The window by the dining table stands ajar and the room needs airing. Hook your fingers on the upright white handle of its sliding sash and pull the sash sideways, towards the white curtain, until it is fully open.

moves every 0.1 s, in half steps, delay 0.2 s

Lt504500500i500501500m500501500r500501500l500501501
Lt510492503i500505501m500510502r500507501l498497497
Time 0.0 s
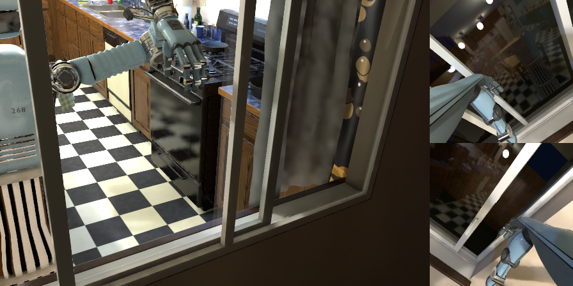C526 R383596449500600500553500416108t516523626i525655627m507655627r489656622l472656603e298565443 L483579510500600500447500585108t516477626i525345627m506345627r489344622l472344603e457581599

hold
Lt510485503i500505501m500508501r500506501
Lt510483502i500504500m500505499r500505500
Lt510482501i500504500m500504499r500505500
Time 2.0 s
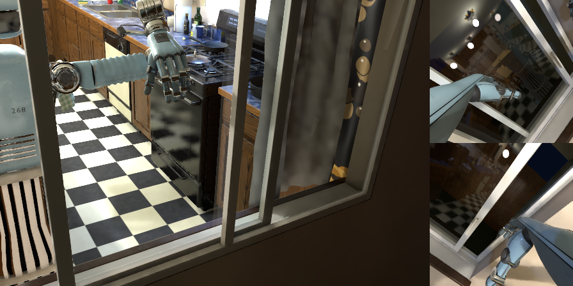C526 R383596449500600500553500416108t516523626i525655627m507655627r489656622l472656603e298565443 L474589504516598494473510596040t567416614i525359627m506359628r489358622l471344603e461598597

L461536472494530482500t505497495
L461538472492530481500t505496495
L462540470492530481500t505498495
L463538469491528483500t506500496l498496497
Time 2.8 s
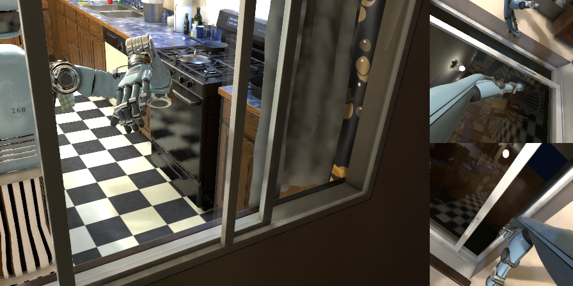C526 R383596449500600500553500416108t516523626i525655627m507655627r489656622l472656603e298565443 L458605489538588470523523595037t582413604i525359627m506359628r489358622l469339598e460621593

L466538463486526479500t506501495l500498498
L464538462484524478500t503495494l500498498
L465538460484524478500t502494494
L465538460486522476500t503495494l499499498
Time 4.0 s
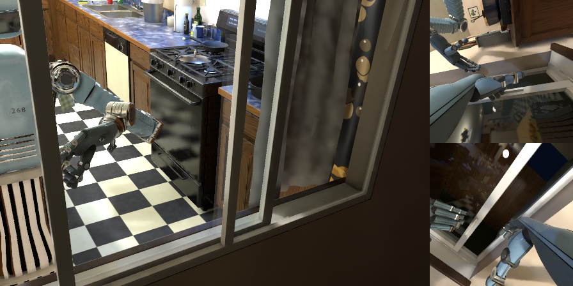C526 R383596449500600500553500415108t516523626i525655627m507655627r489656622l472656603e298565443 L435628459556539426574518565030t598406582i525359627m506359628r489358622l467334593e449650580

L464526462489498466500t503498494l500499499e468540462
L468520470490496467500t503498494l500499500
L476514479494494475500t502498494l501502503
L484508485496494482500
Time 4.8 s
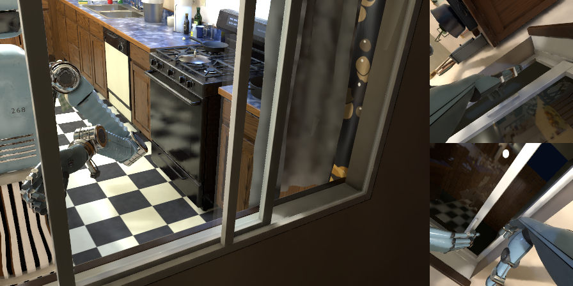C526 R383596449500600500553500416108t516523626i525655627m507655627r489656622l472656603e298565443 L425633448567509427574498568027t604403570i525359627m506359628r489358622l469338597e439662568

hold
L505498494t499499500
L516498482
L521498476
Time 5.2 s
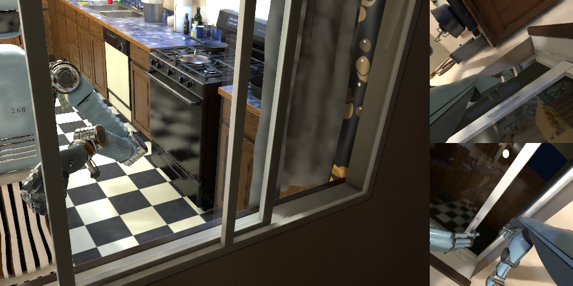C526 R383596449500600500554500416108t516523626i525655627m507655627r489656622l472656603e298565443 L426633448567510427574498567027t604403570i525359627m506359628r489358622l469339598e439662568

L519500479
L513498487
L509498495
L514500501
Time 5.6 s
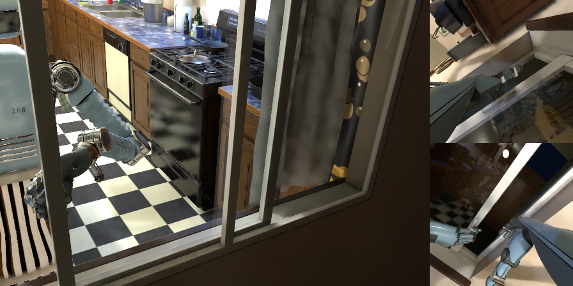C526 R383596449500600500553500415108t516523626i525655627m507655627r489656622l472656603e298565443 L429633443567510426574498567027t604403570i525359627m507359627r489358622l469339598e442659565

L519500505
L529500512m499502501
R500500500 L539502518m499504501
L555502528500494500500i500505501m499507502r500502501e513484541
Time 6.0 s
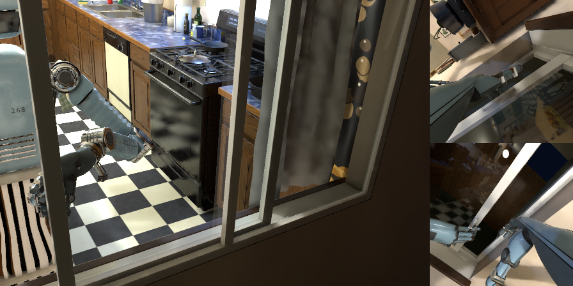C526 R382596449500600500553500415108t516523626i525655627m507655627r489656622l472656603e298565443 L431633445566510425575499566030t604403570i525356627m507356627r489357622l469339598e445657568

R506498505 L575500544500490500500i500511502m499511502r500507502
R512498507 L595502557500486500500m499512501r500512502
R512498507 L606502563501486498500r500512502
R508500506 L606502563501486498500i500510502r500512502
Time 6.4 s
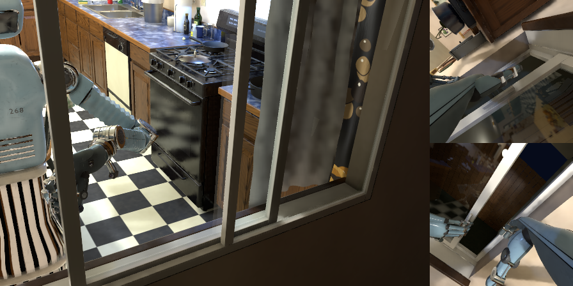C526 R382596449500600500554500416108t516523626i525655627m507655627r489656622l472656603e298565443 L442633452568510427573499568031t604403570i525355626m506355626r489356622l469339598e449651579

L600502561500488500500i500509502m500509501r500511502e513436577
L595502560500488500500i500509502m500509501e513426571
L595500560501488498500i500509502m500509501r501507501e515406565
L597502561501488498500i500509501r501504501e518376555
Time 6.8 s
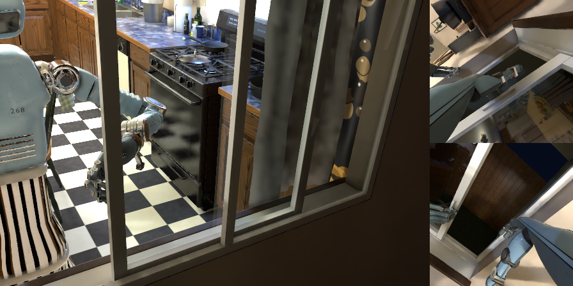C526 R382596449500600500554500416108t516523626i525655627m507655627r489656622l472656603e298565443 L461633465573509432569498573027t604403570i525360627m506359627r488361623l469339598e454634597

L600502561500488500500r501501500e516356538
L600502561500488500500r500499499e508362519
L599502562501488498500r500496499e498386509
L599502562501486498500r499495498e494420501
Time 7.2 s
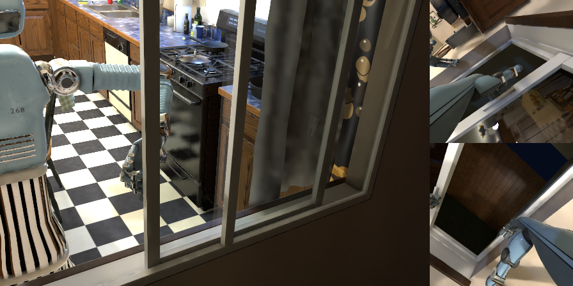C526 R382596449500600500554500416108t516523626i525655627m507655627r489656622l472656603e298564443 L479633477576509436564497576026t604403570i525360627m506360627r489360623l469339598e457603605

L599502562500486500500r499496499
L595502560502488501500r499500500
L588502554502488501500r500502501
L575502546501488498500
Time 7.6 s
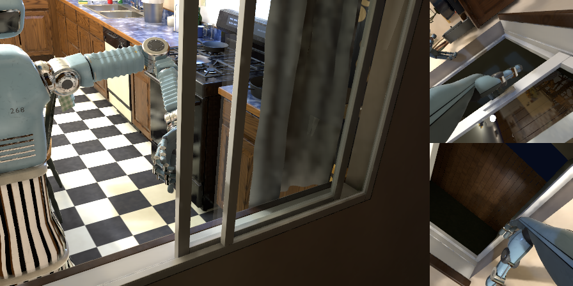C526 R382597449500600500554500416108t516523626i525655627m507655627r489656622l472656603e298565443 L497632489580509440560497580027t604403570i526359627m507359627r488356621l469339598e456588604

L563504539501490498500m499508501
L554504532500490500500
L543504526
L535504520
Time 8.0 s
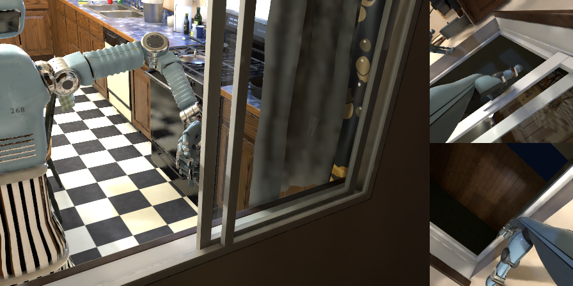C526 R382596449500600500554500416108t516523626i525655627m507655627r489656622l472656603e298565443 L508632496582509443557496582027t604403570i526359627m506359627r488358622l469339598e456586604

L529504515
L523502513
L520502510
Lm499510501
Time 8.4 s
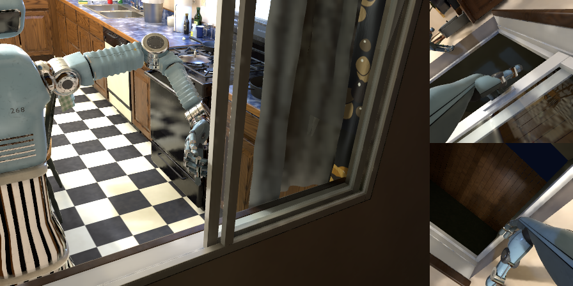C526 R382596449500600500553500416108t516523626i525655627m507655627r489656622l472656603e298565443 L511632498582508444557496582027t604403570i526359627m506359627r488358622l469339598e456586604

hold
Lt500501503i499516502m500515501r500507501l501503502
L509502512t490517527i499513501m500512501r500510500l503523508
L493502515t468534546i499501501m500501501r500496500l504513508
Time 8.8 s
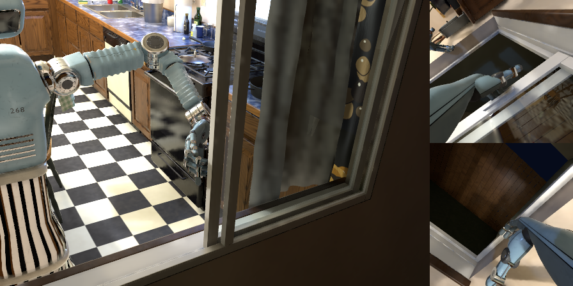C526 R382596449500600500553500415108t516523626i525655627m507655627r489656622l472656603e298564443 L511632498582508444557496582027t604403571i526359627m506359627r488359622l469340599e456586604

L477504530t440553551i498490502m500487501r500484499l501493497
L459504549t430555530i499487501m500483500r500482499l502487496e485396445
L444504558t448538510i500486499m500485499r500490500l502494497e480402441
L439500564t474522498m500494499r500496500l503502502
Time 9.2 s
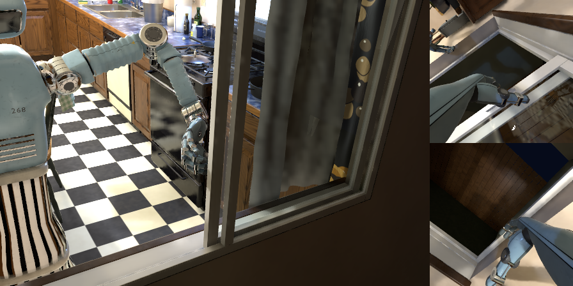C526 R384596450500600500554500416108t516523626i525655627m507655627r489656622l472656603e299565442 L506633505584509446554496584089t547456628i524352629m507350628r488348622l469342601e454571598

R495500496 L437500570t489510497i500496499m500499499l502501501
L440500573500498500500t493505499m500501500
L451500563
R500498500 L463500547
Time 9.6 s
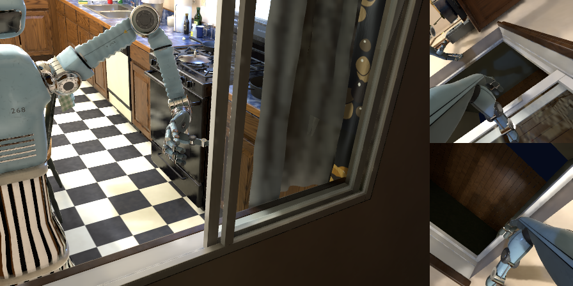C526 R383596449500600500553500415108t516523626i525655627m507655627r489656622l472656603e298565443 L493633520584509446555496584108t518478626i524344627m507344627r488344622l472344603e449558590

L477500530
L489500514t500499500
hold
R502500501 L500502503
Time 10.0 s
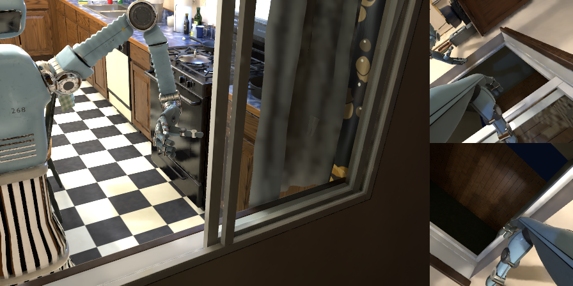C526 R383596449500600500553500415108t516523626i525655627m507655627r489656622l472656603e298565443 L487633526584509446554496584108t516478626i524344627m507344627r488344622l472344603e447555589

hold
L500500500
hold
hold
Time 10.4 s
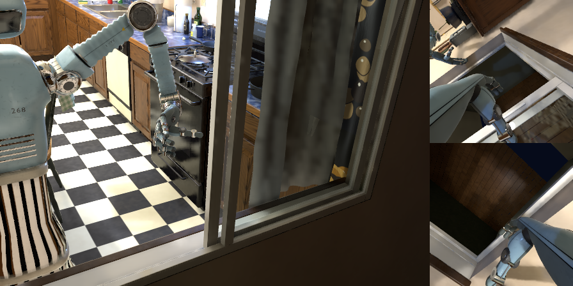C526 R383596449500600500553500415108t516523626i525655627m507655627r489656622l472656603e298565443 L488633527584509446554496584108t516477627i524344627m507344627r488344622l472344603e447555589

hold
hold
hold
hold
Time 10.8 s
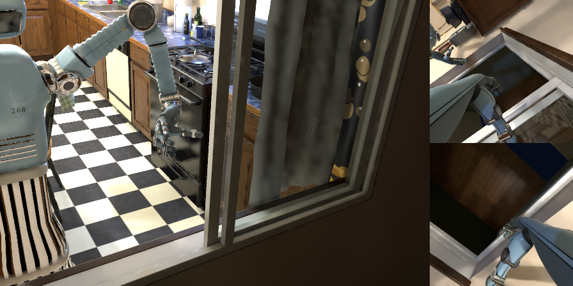C526 R383596449500600500553500416108t516523626i525655627m507655627r489656622l472656603e298565443 L488633527584509446554496584108t516477627i524344627m507344627r488344622l472344603e447555589

hold
hold
hold
hold
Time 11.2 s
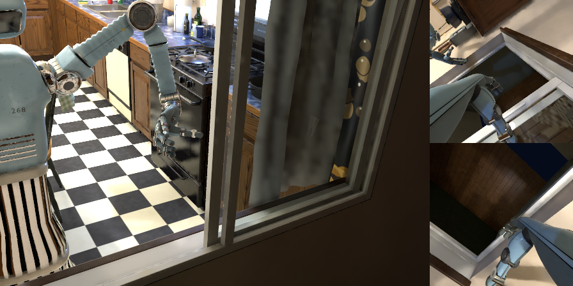C526 R383596449500600500554500416108t516523626i525655627m507655627r489656622l472656603e298565443 L488633527584509446554496584108t516477627i524344627m507344627r488344622l472344603e447555589

hold
hold
hold
hold
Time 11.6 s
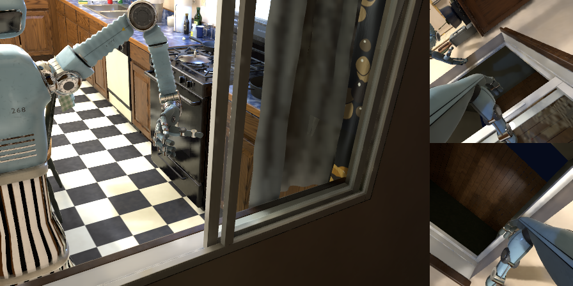C526 R383596449500600500554500416108t516523626i525655627m507655627r489656622l472656603e298565443 L488633527584509446554496584108t516477627i524344627m507344627r488344622l472344603e447555589

done
